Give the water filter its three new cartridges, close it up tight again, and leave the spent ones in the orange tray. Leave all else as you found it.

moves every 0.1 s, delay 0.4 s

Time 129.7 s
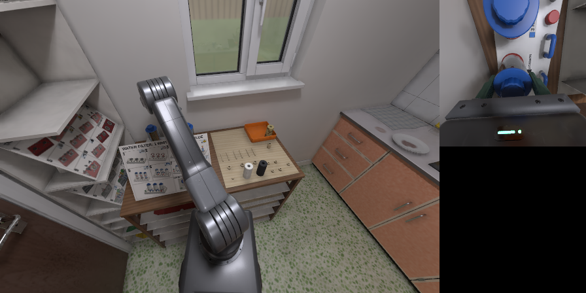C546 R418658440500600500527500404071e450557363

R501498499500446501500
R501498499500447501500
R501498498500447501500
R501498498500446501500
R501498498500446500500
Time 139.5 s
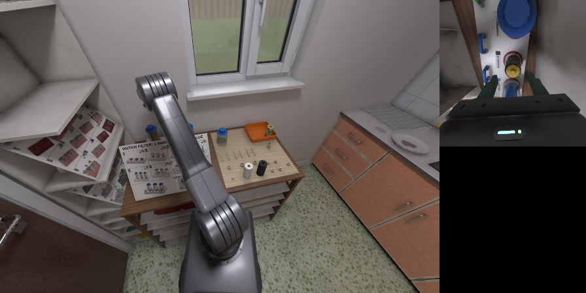C546 R418648440500600500476501597066e451553362

R501526499
R501514499
hold
hold
R501499499501500500460
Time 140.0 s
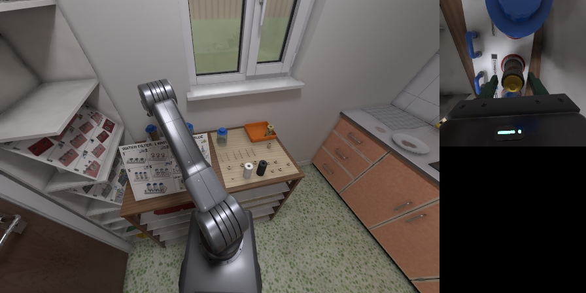C546 R418665440500600499476501597066e449560365

R501499499500500500460
R500499499500500500460
hold
hold
R501498499500500500460
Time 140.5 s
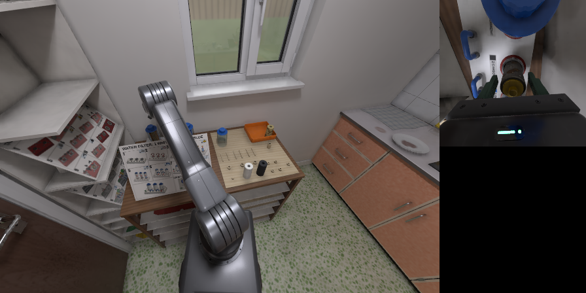C546 R418667440500600500476500597066e448561366

R501498499500500500490
R501498499500500501490
R501497499500500501490
R501487499
R501475499
R501470499
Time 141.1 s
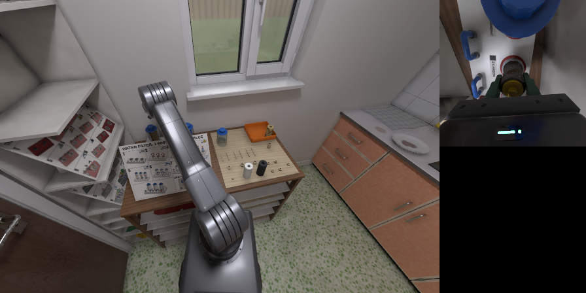C546 R417667440500600500476500597045e448561366

R501473499
R501484499
R501493500
hold
hold
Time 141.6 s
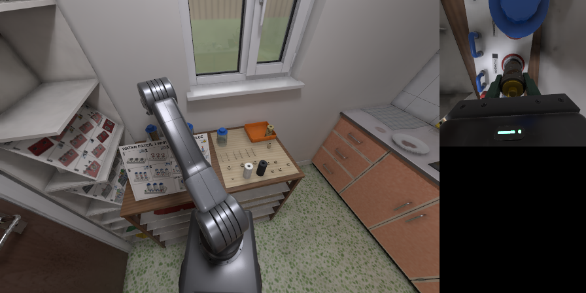C546 R417658440500600500476500597045e450557364

R504488498
R508474498
R513460498
R516452497
R520452496
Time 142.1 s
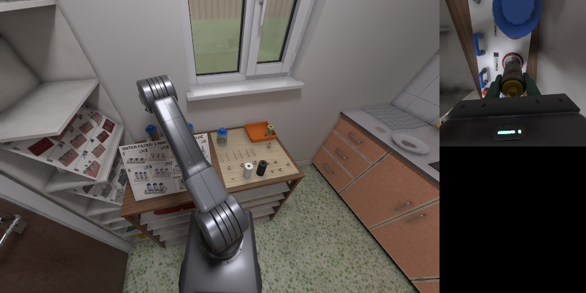C546 R418654440500600499476501597045e451554362

R526459496
R538473496
R547486495
R553494496
R555498497
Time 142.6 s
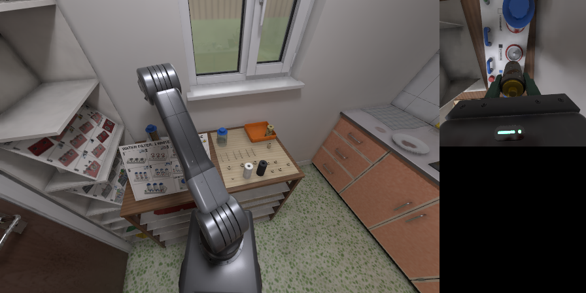C546 R426632439500600500476500597045e459542357

R555500498
R555501500
R555504502
R555506504
R554507504
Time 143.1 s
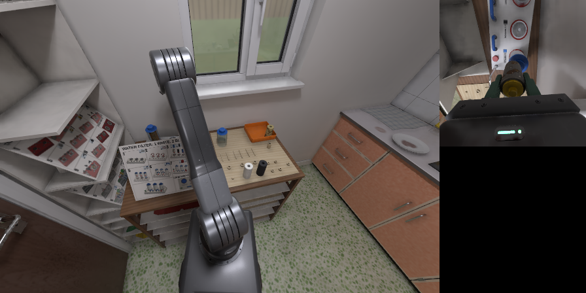C546 R452627438499600500476500597045e473533354

R554507505
R554507506
R554507507
R554506507
R554506507
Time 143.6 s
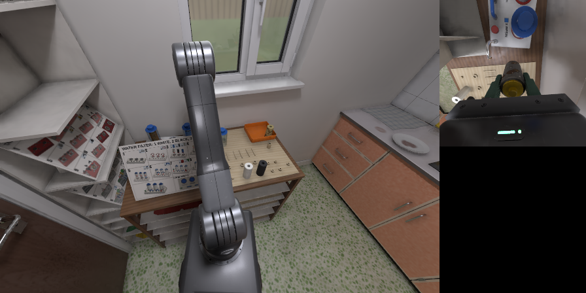C546 R479630440499600499476500597045e484531356

R553507508
R553507509
R553507509
R553507509
R553507510
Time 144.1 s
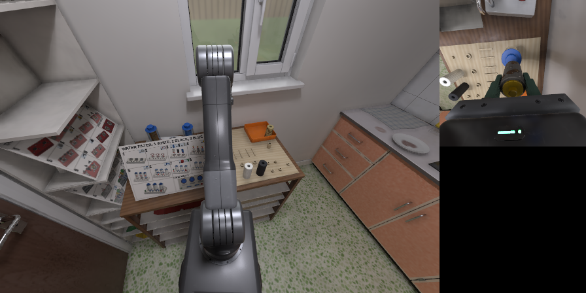C546 R511635445499600499476500597045e500536363

R552507510
R552506510
R552506510
R552507511
R549507510
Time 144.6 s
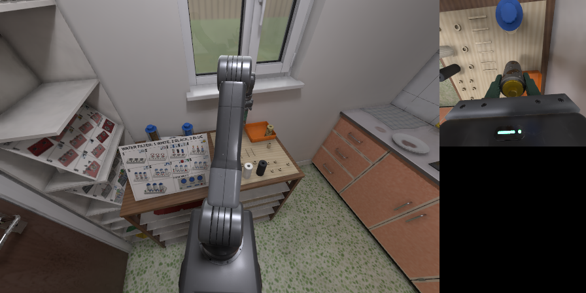C546 R537639450499600499476501597045e511544369

R539505508
R527503505
R513500502
hold
R499498499
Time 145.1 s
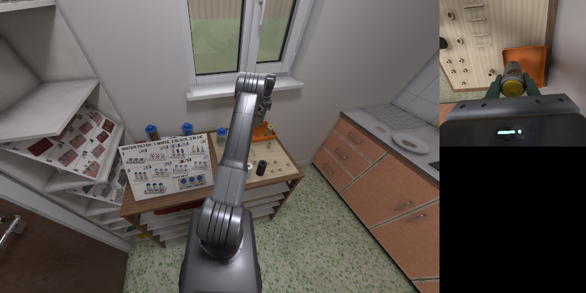C546 R566644457499600499476501597045e526559377

hold
hold
hold
R498498499
R496498499
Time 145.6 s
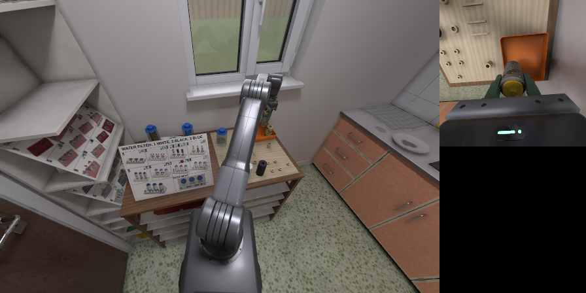C546 R573645458500600500476500597045e530564379

hold
hold
hold
R499509499
R499521499
R500532499
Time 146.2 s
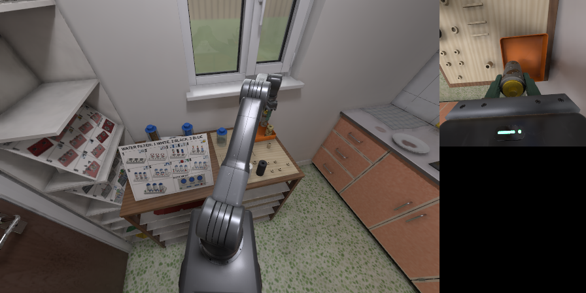C546 R573645458500600500476500597045e530564379

R500536499
R499539499
R499536499
R499529499
R499520499
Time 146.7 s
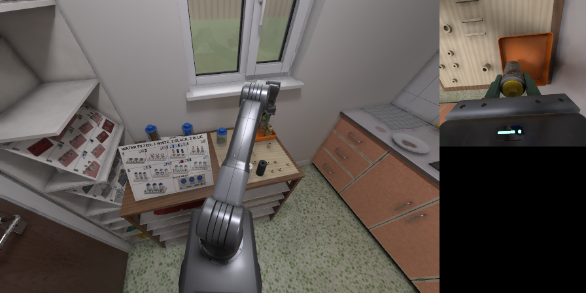C546 R573655458500600499476500597045e531567380

R499513499
R499509498
R499504499
R499500499
hold
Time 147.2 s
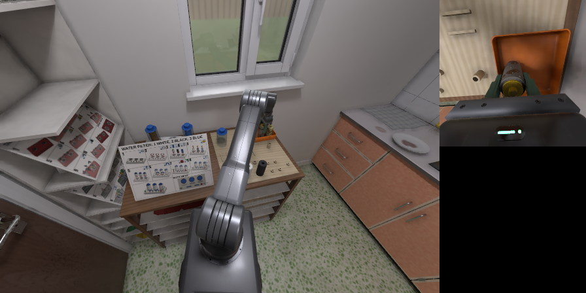C546 R573672458500600500476500597045e532576384

hold
R499500499500501500514
R499500499500501500511
R499500499500500500500
hold
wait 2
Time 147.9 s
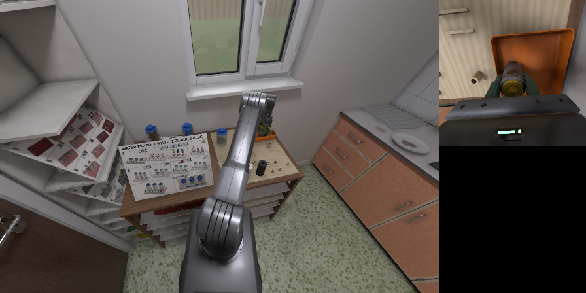C546 R573674459500600500477500597045e532577384

R499492499
R499482499
R499474499
R499473499
R499479499
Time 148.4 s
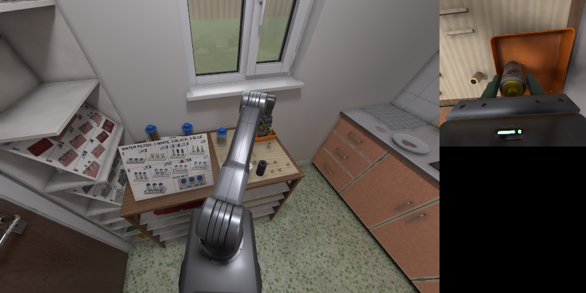C546 R573674458500600499477501597056e532577384

R499490499
hold
hold
R500499499500500500503
hold
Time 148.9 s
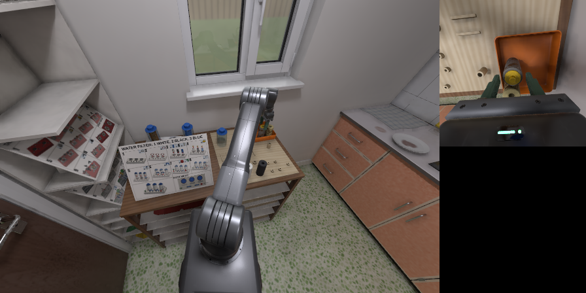C546 R573663459500600500477500597056e531571382

R499499499501500500460
R499499499501500500460
R499498499500500500460
R499499499500500500460
R499499499500500499472
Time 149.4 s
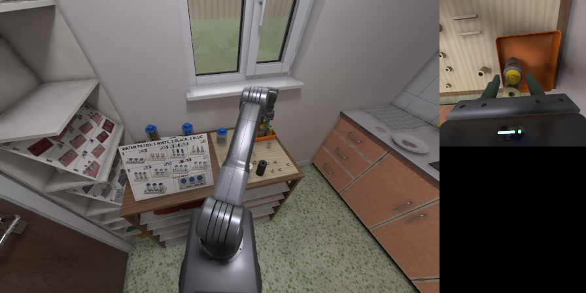C546 R573663458500600500477500597059e531571382

hold
R499499499500500500500
hold
R499496499
R499489499
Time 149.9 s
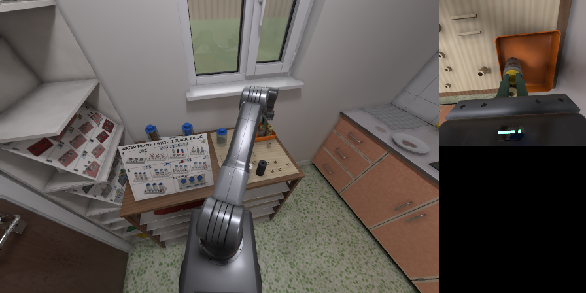C546 R573663459500600500477500597013e531571382

R499484499
R499484499
R499488499
hold
hold
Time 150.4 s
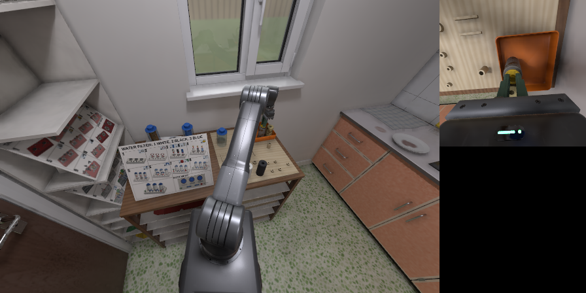C546 R573660458500600500477500597012e531570382

hold
R497498488
R495497476
R492496462
R490497453
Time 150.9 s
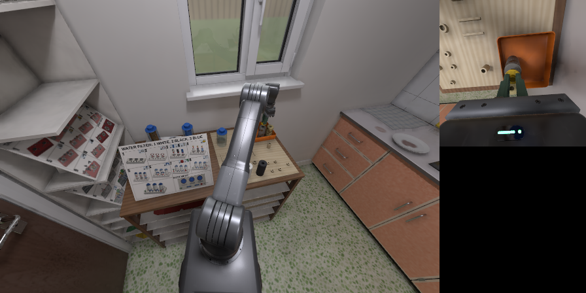C546 R573656459500600500477500597012e531568381

R489496448
R489496447
R489496448
R489496448
R490496448
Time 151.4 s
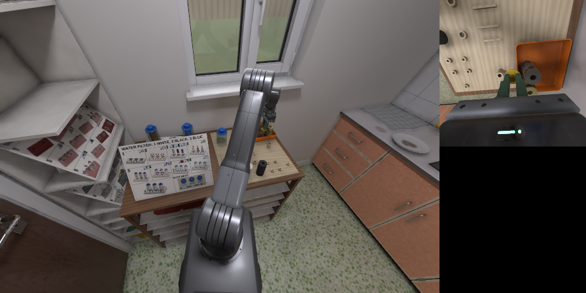C546 R570655441500600500477500597012e529553372

R490496448
R489496448
R489496447
R490497448
R490497451
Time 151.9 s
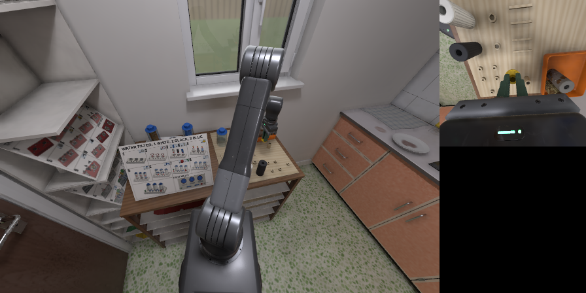C546 R564653410500600500477500597012e526531354

R492497461
R494498473
R497499486
R499499495
hold
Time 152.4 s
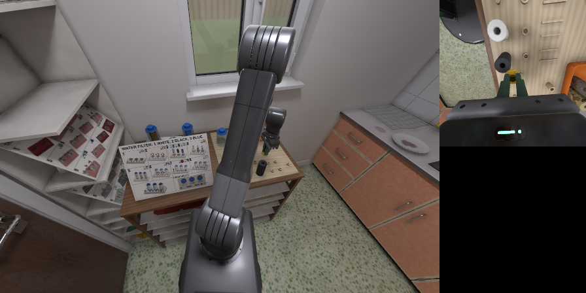C546 R559652384500600500477500597012e523521340

hold
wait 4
R499511499
R499522499
R499523499
R499518499
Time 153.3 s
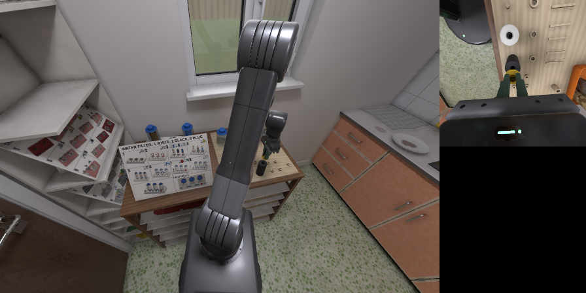C546 R559652381500600500477500597012e522520338

R499513499
R499509499
R499505499
hold
hold
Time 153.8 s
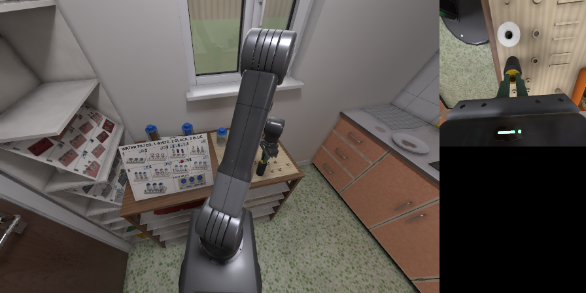C546 R559662381500600500477500597012e525525345

R499500499500500500540
R499500499500500500540
R499500499500500500540
R499500499500500500540
R499500499500500500540
hold
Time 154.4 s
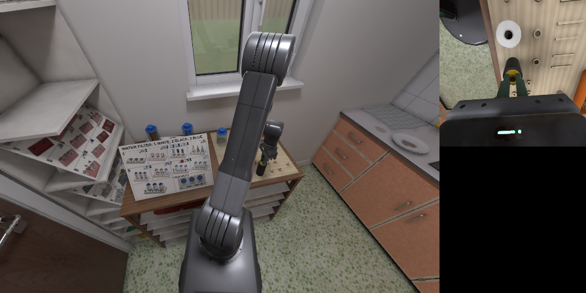C546 R559664381500600500477500597012e526525346

hold
hold
R500506500
R500518500
R500527498
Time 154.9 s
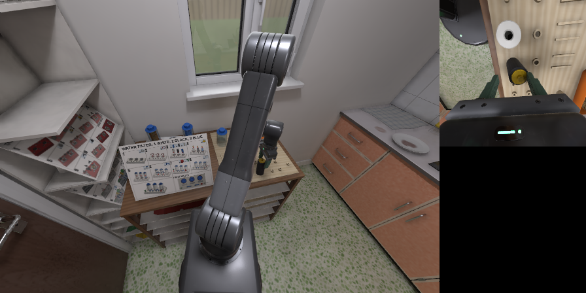C546 R558664381500600500477500597062e526525346

R499535495
R499538491494500500460
R501501501499500500500
R502499499498500500500
R502503499496500499505
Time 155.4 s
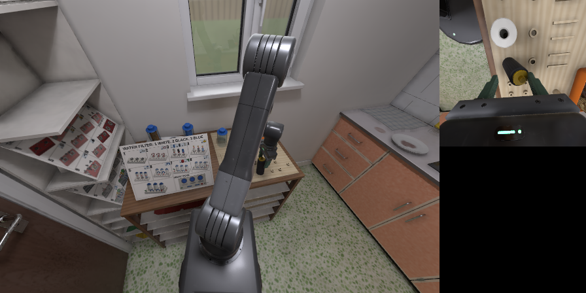C546 R560666385500600508476492597067e528527349

R499502498
hold
hold
hold
hold
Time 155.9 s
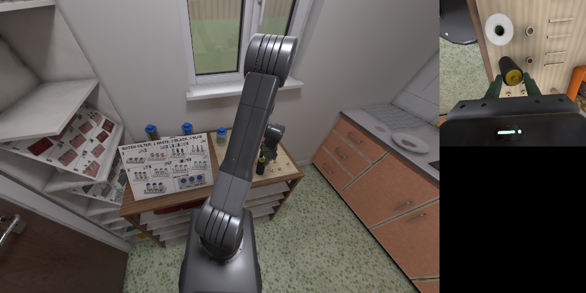C546 R559666384499600510477491597047e527526347

hold
R499499495495500499500
R498499490492500499500
R498500490494500500500
R498500492
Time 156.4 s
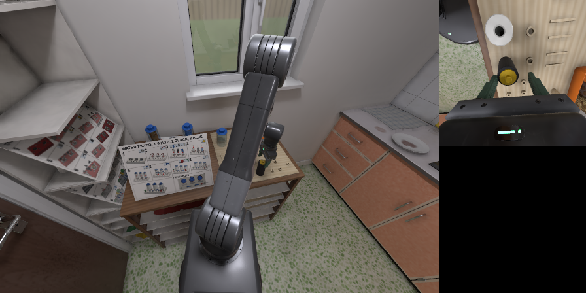C546 R559666384500600508476492597067e527527347

R499500495
hold
R499499499
hold
hold
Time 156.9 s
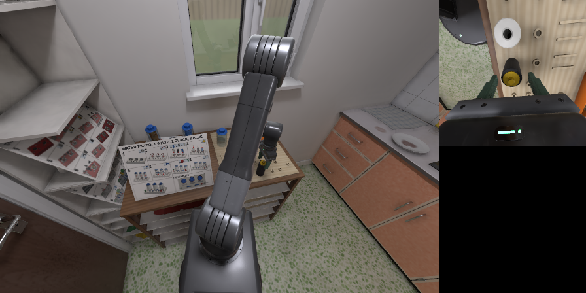C546 R559666381500600500476500597067e527527348

hold
R500509498
R500518498
R500519499
R500515499501500500500
R500508499
hold
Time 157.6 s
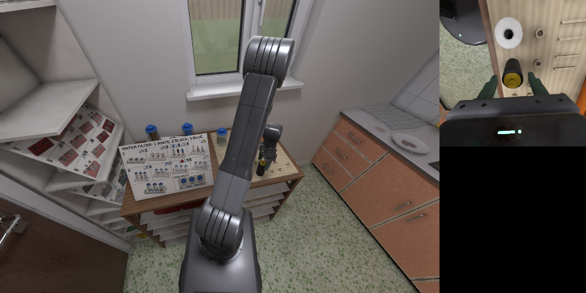C546 R559670380500600500476500597067e528529350

R499500499
R499500499500500500460
R499499499500500500460
R499499499500500500460
R499499499
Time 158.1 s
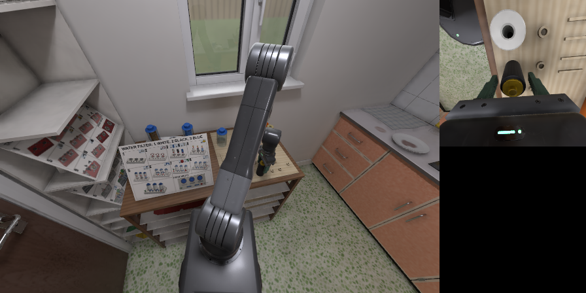C546 R559674380500600500476500597067e529532353

R500499499500500500460
R500499499500500499490
R499498499500500499490
R499490499500500500490
R500482499
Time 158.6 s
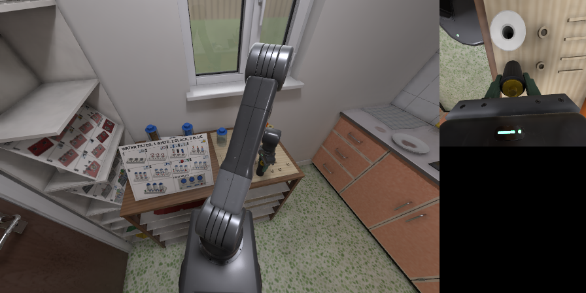C546 R559674380500600500476500597046e529532353

R500479499
R499480499
R499487499
hold
hold
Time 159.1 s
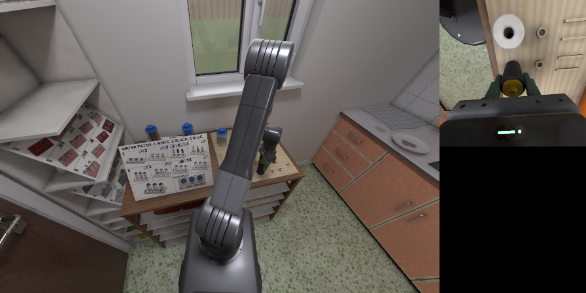C546 R559668380500600500476500597046e527528349

hold
R491492504
R481485511
R470481518
R461480522
R457479525
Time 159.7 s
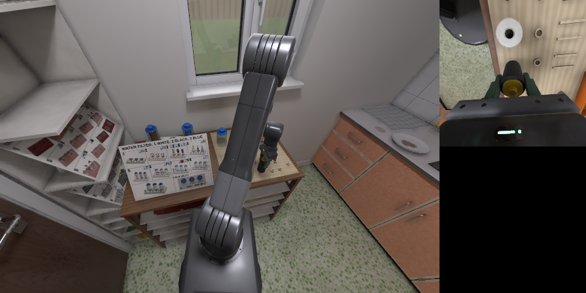C546 R559665380500600500476500597046e527526347

R456479525
R456479525
R456479525
R456479524
R456479523
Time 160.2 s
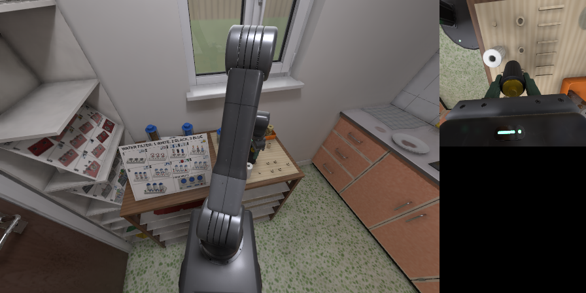C546 R540655392501600500476500597046e511521344

R456479523
R455479523
R455479522
R455480521
R454480520
